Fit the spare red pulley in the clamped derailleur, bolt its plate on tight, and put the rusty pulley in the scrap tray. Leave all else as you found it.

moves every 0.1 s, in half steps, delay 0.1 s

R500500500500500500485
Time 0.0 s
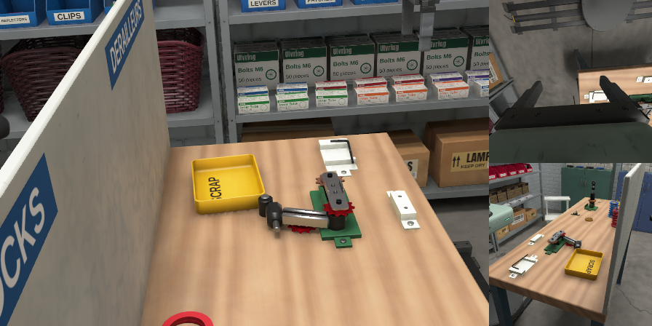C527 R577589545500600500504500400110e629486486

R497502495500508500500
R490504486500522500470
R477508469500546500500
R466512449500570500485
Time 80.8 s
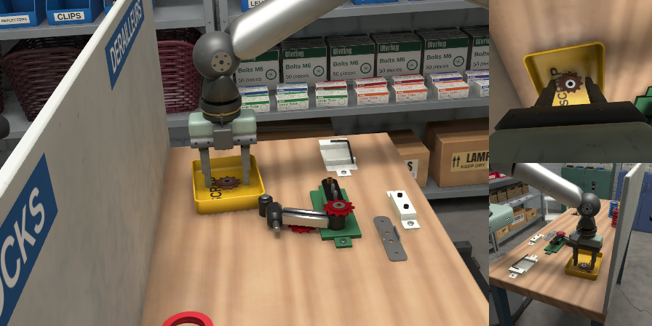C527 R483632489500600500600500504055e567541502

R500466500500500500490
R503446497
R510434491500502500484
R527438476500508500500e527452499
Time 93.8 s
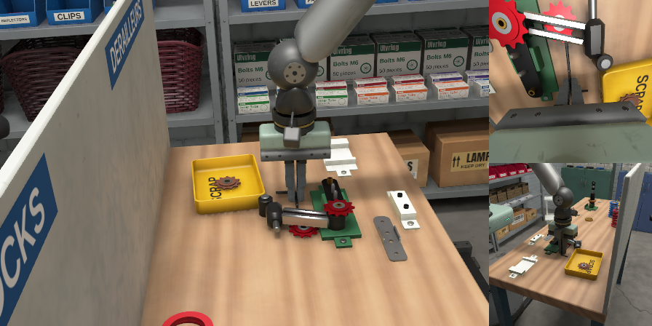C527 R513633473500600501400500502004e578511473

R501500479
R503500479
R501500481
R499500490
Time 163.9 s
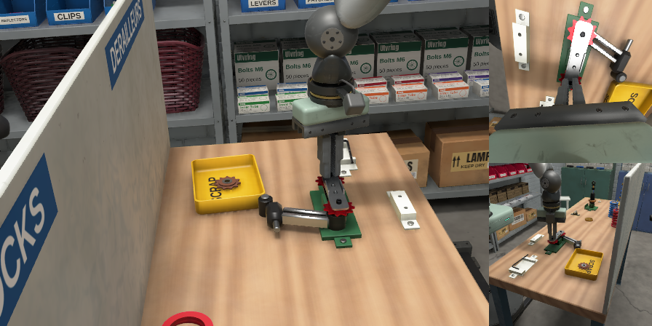C527 R526621472500600500400500496007e591499464

R500502500500608500500
R500502500500608500500
R500502500500606500500
R500502500500606500500
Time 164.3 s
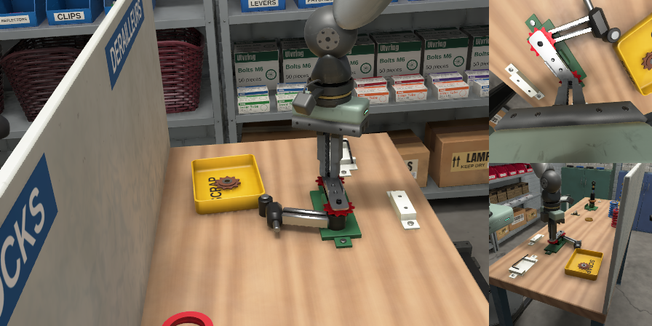C527 R526621472500600500423500563007e591500456

R500502500500606500500
R500502500500600500510
R500502500500562500507
Re498502499
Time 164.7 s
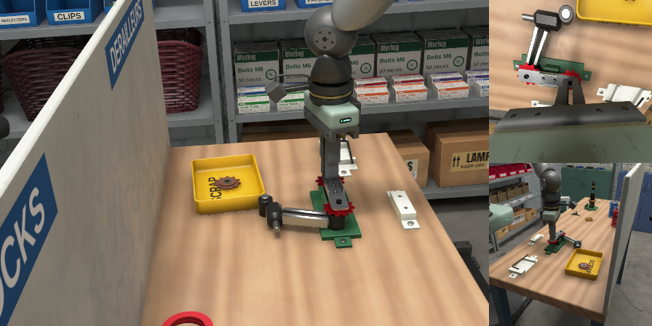C527 R526621472500600500489500599014e590502449

R500500500500502500500
R500498500500492500500
R500500500502454499500
R501500502500414500500
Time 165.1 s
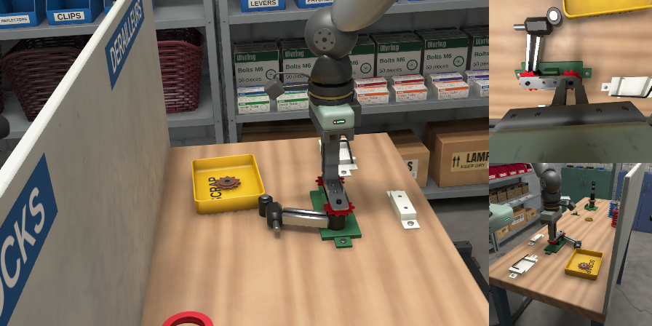C527 R526621472500600500483500599014e590501451

R500500500500396500500
R500500500500392500500
R499500498500392500500
R500500500500394500500
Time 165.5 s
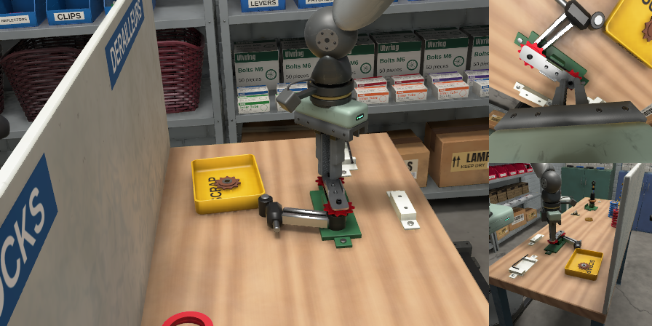C527 R526621472500600500418500558014e591500458

R500500500500394500500
R500500500500392500500
R500500500500392500500
R500500500500394500500e502500539
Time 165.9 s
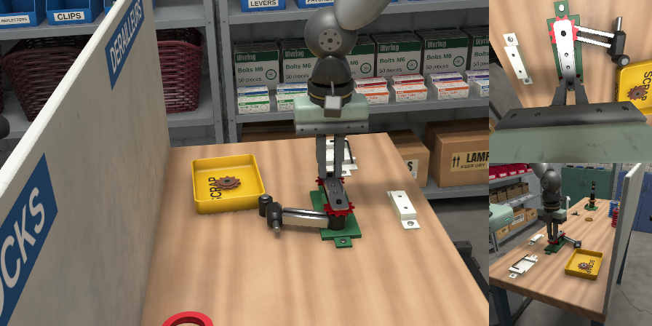C527 R526621472500600500402500479014e591499465

R500500500500394500500
R501500502500392500500
R500500500499392498500
R500500500499394498500
